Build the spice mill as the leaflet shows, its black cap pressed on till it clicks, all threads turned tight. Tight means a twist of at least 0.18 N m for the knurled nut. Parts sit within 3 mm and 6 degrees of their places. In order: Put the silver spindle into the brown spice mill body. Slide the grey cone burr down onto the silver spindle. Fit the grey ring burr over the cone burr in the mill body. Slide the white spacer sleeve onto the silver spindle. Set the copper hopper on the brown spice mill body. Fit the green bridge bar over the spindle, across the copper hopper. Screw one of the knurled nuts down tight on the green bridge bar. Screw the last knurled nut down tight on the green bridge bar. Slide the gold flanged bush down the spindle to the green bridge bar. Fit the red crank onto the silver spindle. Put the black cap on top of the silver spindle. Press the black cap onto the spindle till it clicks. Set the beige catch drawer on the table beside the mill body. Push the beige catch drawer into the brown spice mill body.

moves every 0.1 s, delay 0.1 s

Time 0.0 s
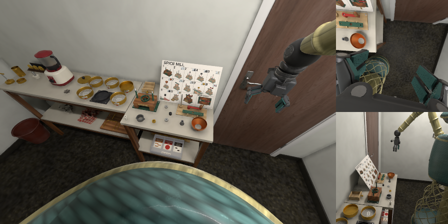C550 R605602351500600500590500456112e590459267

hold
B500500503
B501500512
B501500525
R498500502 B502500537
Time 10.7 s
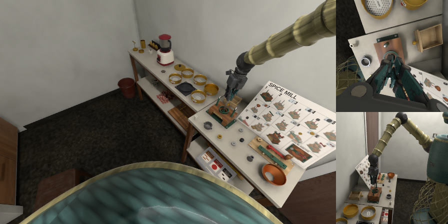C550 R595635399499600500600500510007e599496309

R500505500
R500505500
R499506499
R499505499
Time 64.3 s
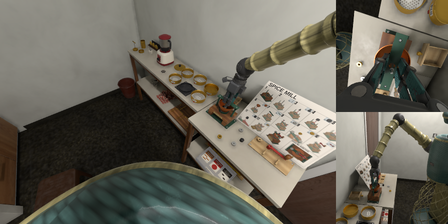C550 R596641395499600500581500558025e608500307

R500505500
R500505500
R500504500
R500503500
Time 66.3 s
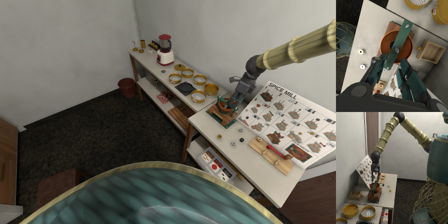C550 R604634386500600500570500571037e617495297

R532520462500474500500
R528526466500475500500
R522533474500477500500
R512540486499479500500e521527502
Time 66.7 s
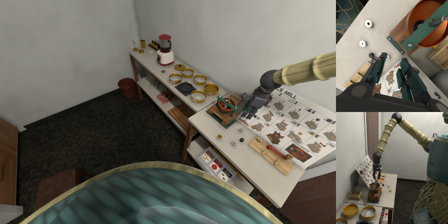C549 R618644370500600501538499592037e633499287

R505544494499481499500e514531512
R501541498500486499500
R500532500500492500500
R500520499500496500500
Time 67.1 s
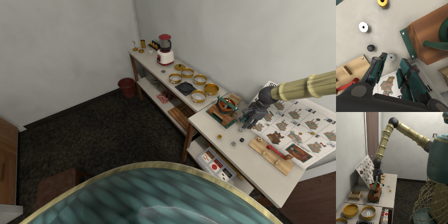C550 R622662366500600500511500599037e640511290

R499511499
R499505500
hold
hold
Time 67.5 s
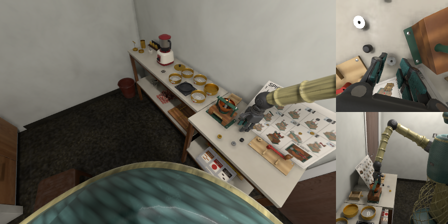C550 R622668366500600500508500600037e640516293

R499502499
R499506499
R499512500
R499516500
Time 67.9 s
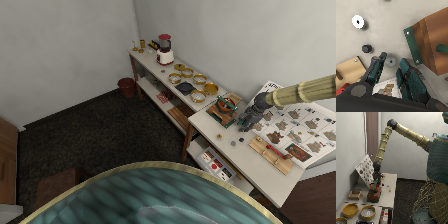C550 R622670366500600500508500600037e640516294

R499514499
R499508500
R499503500
hold
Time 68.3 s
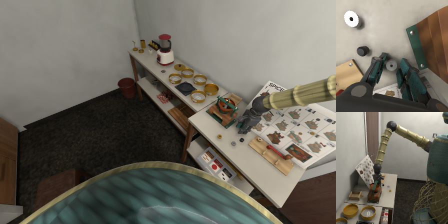C550 R621675365500600500508500600037e639520297

hold
R500500500500501500463
hold
hold
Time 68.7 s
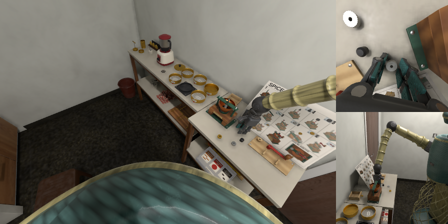C550 R621676365500600500509500600025e639520297

hold
hold
hold
R500494500500499500500
R500488500500498500500
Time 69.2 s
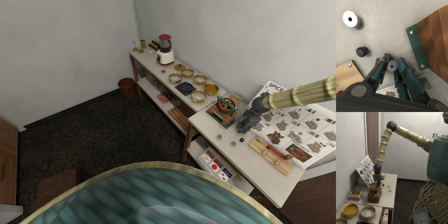C550 R621676365500600500509500600023e639520297

R499478500500495500500
R499468500500491500500
R499457500500487500500e509480475
R498449501500482500500e511479470
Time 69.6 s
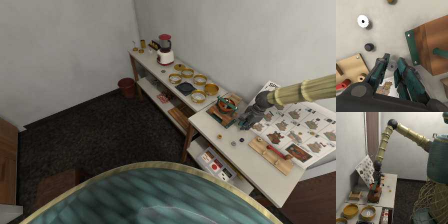C550 R621664365500600500498500600023e640514292

R495445507500478500500e509481472
R489445513500475500500e506486479
R482451522499473499500e501492491
R475459531499471499500e495498505
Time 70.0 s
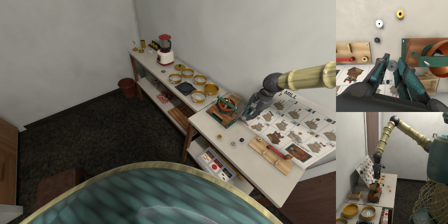C549 R618641370500600501464499593023e644506281

R470471539500471500500
R466480543500472500500
R465488545500473500500
R464492545500473500500
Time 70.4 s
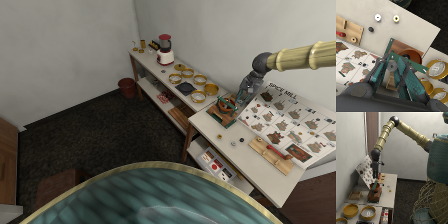C550 R605629386501600499428501570023e640507287

R467494542501477500500
R470495538501482500500e483517528
R477499529501487500500e487516522
R484505520501490500500e489512517
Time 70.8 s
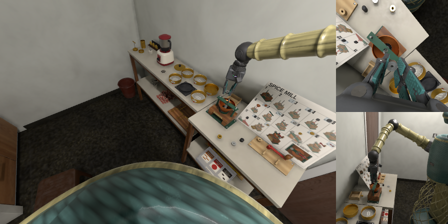C550 R591626404500600499410501543023e631515301

R491514511501492500500
R496521504500494500500
R499519501
R500513500501499500500
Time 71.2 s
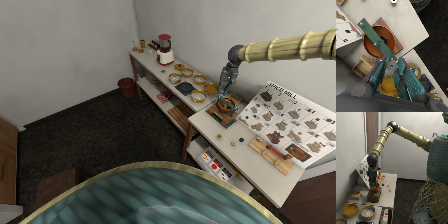C550 R587633408500600499406501533023e628520308

R500506500
R499502499500500500500
hold
R500500500
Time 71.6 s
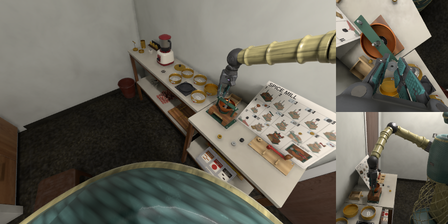C550 R587636408500600500405500532023e628522309

hold
hold
hold
R500501499500500501500
R500503499
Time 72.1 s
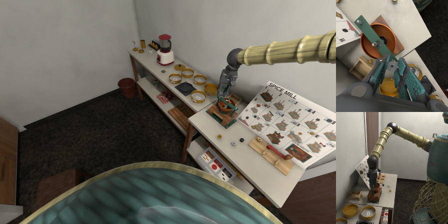C550 R587636408500600500405500533023e628522309

R500505499500500501500
R500506499
R500506500
R500506500
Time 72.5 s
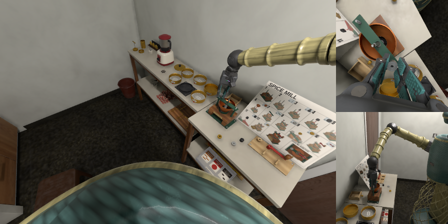C550 R587637408499600500405499533023e628523309

R500500500
hold
hold
hold
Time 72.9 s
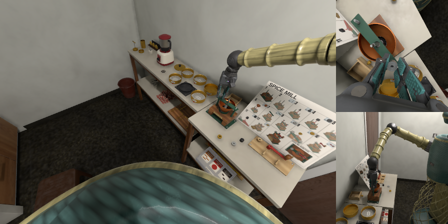C550 R587638408499600500405499533023e628523308

hold
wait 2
R501501500
R500504500
R500506500
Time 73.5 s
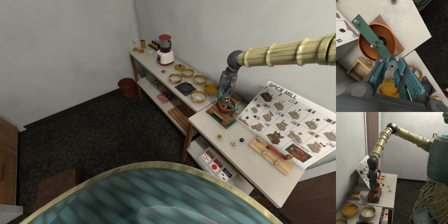C550 R587638408499600500405499533023e629523309

R500506500
R500504500
R501502500
hold
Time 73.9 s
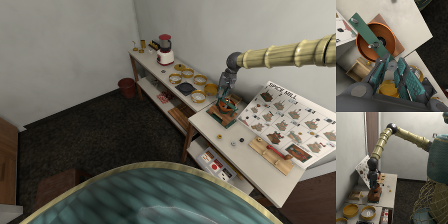C549 R587640408499600500405499532023e628524309

hold
R500500500
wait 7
R500501500500523500500e487487503
R501502500500547500500
R501502500500556500500
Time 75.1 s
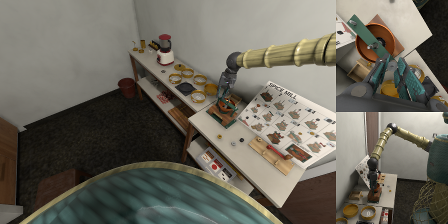C550 R587640408499600500411499545023e626522310

R501502500500556500500
R501502500500557500500
R501502500500557500500
R501502500500559500500
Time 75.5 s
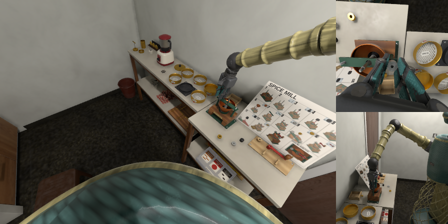C549 R587640408499600501474499597023e615513312

R502502500500559499500e467484507
R502503500500558499500
R502503500500559500500
R502503500499559500500
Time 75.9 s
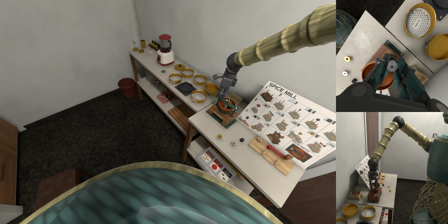C549 R587640408500600502559499581023e602505315

R502503500499559499500
R502503500499558499500
R503503500500558499500
R503503500500559499500
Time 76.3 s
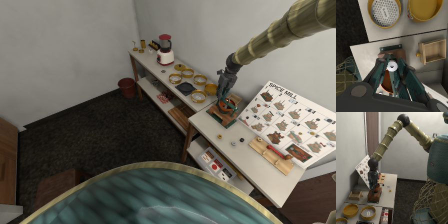C549 R587640408500600501600500506023e585501318

R503503500499558500500
R503503500499558500500
R503503499500559499500e463504508
R503502499500554499500e475503506
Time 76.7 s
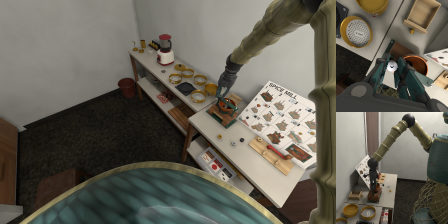C550 R587640408500600500568500427023e569500321

R503502500500549499500e489503503
R503503499500546499500e497503502
R503503499500545500500e498502502
R503503499499545500500e499502502
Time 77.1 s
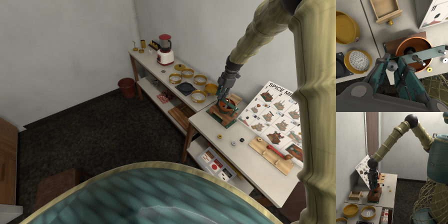C550 R587640408500600500498500400023e563501322

R503503500499545499500e502502501
R503503499499545500500e500502501
R503503499500545500500e498502501
R503503499500545500500e501501501
